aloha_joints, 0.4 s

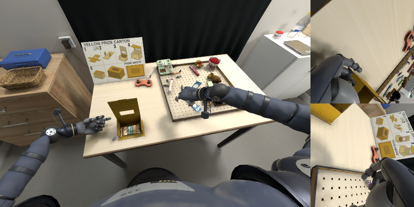R joints 44 66 -66 117 57 -38 -11, 491 -217 853, 29 -8 -95, 50 86 8, 38, tips 15 10 125, 15 83 126, 6 43 74, -10 40 66, -22 39 59. L joints -7 47 -10 100 106 -50 79, 453 213 839, 21 -97 13, -38 4 92, 53, tips 15 -1 124, 15 -93 126, 7 -44 74, -10 -40 66, -21 -39 59. Torso joints 689. Head -7 54. Camera 122 -10 1390, 58 -7 -81, -13 -99 0
[-0.130, 0.826, -0.179, 1.747, 1.842, -0.879, 1.376, 0.55, 0.015, -0.001, 0.124, 0.015, -0.093, 0.126, 0.007, -0.044, 0.074, -0.010, -0.040, 0.066, -0.021, -0.039, 0.059, 0.777, 1.151, -1.149, 2.050, 0.989, -0.672, -0.189, 0.40, 0.015, 0.010, 0.125, 0.015, 0.083, 0.126, 0.006, 0.043, 0.074, -0.010, 0.040, 0.066, -0.022, 0.039, 0.059, 0.689, -0.128, 0.949]

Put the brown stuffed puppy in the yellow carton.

[-0.129, 0.826, -0.179, 1.747, 1.842, -0.879, 1.377, 0.55, 0.015, -0.001, 0.125, 0.015, -0.093, 0.126, 0.007, -0.044, 0.074, -0.010, -0.040, 0.066, -0.021, -0.040, 0.059, 0.852, 1.292, -1.173, 1.799, 1.722, -0.759, -1.223, 0.40, 0.015, 0.010, 0.125, 0.015, 0.083, 0.126, 0.006, 0.043, 0.073, -0.010, 0.040, 0.065, -0.021, 0.039, 0.059, 0.689, -0.127, 0.949]
